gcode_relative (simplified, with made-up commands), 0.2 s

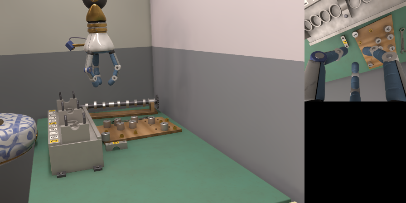R 445 -50 206, 0 0 -100, 78 63 0, 37, tips 0 -27 147, 23 13 147, -23 13 147. Base. Camera 306 -1027 353, 29 93 -22, 95 -30 -4

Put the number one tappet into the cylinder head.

G91 G1 X-0.1 Y0.2 Z-19.8 A0.0 B0.1 C-14.4 S36.5
